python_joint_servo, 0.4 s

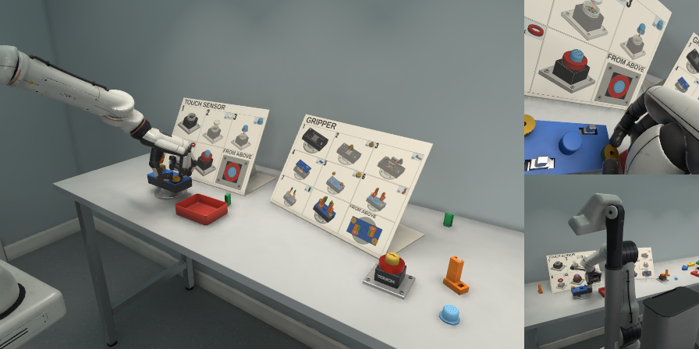R joints 3 1 117 -52 41 56, 614 -93 68, 5 -2 -100, 77 -64 5, 8, tips 22 45 154, 25 85 156, 9 64 89, -15 61 80, -31 60 73. Torso joints 339. Base. Camera -186 -874 521, 80 47 -37, 50 -87 -1
arm.servo_j([0.044, 0.019, 2.044, -0.902, 0.713, 0.974])
arm.gripper.move(0.008)
arm.move_thumb(0.022, 0.045, 0.154)
arm.move_index(0.025, 0.085, 0.156)
arm.move_middle(0.009, 0.064, 0.089)
arm.move_ring(-0.015, 0.061, 0.080)
arm.move_little(-0.031, 0.060, 0.073)
torso.move(0.339)
base.move(0.000, 0.000, 0.000)

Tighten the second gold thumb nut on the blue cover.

arm.servo_j([-0.025, 0.083, 1.972, -1.049, 0.964, 1.205])
arm.gripper.move(0.000)
arm.move_thumb(0.028, 0.066, 0.144)
arm.move_index(0.029, 0.065, 0.145)
arm.move_ring(-0.014, 0.060, 0.079)
arm.move_little(-0.030, 0.059, 0.072)
